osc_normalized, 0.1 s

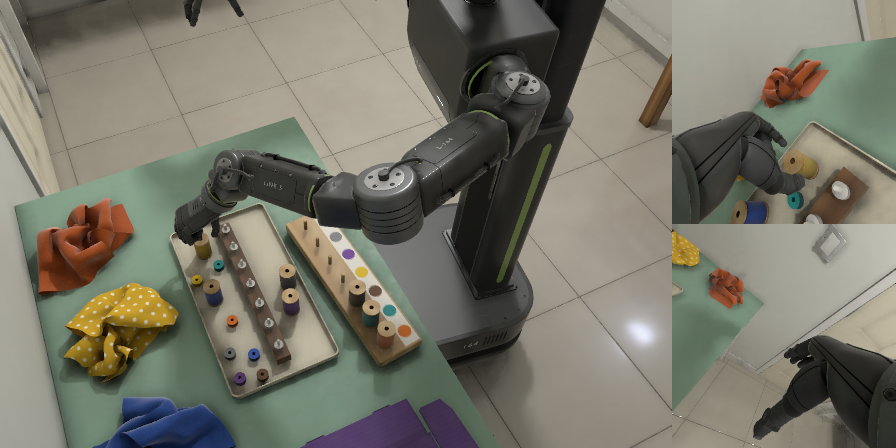R 494 -282 248, 0 0 -100, 100 0 0, 81, tips 13 -10 103, 18 89 104, 3 90 105, -11 90 102, -24 88 86. L 627 125 64, 0 0 -100, -100 8 0, 28, tips 13 -12 105, 13 -67 106, 5 -37 62, -8 -34 56, -18 -33 50. Base. Camera 594 910 1065, -18 -58 -79, -96 29 0

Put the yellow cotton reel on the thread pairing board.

[0.000, 0.000, 0.000, 0.000, 0.000, 0.000, -1.00, 0.000, 0.000, 0.000, 0.000, 0.000, 0.000, 0.000, 0.000, 0.000, 0.000, 0.000, 0.000, 0.000, 0.000, 0.000, 0.000, -0.001, -0.023, 0.000, 0.000, 0.000, 0.44, 0.000, -0.006, 0.000, 0.000, 0.016, 0.000, 0.000, 0.000, 0.000, 0.000, 0.000, 0.000, 0.000, 0.000, 0.000, 0.000, 0.000, 0.000]
